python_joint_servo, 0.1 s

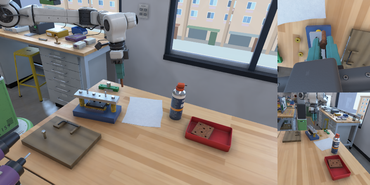R joints -44 86 81 76 -79 -93 -48, 911 38 270, 11 3 -99, 29 -96 0, 15. Torso joints 594. Base. Camera 1281 -687 667, -31 80 -51, 92 38 4
arm.servo_j([-0.760, 1.496, 1.416, 1.334, -1.381, -1.628, -0.846])
arm.gripper.move(0.015)
torso.move(0.594)
base.move(0.000, 0.000, 0.000)

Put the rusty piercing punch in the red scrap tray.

arm.servo_j([-0.621, 1.531, 1.393, 1.083, -1.323, -1.584, -0.803])
arm.gripper.move(0.009)
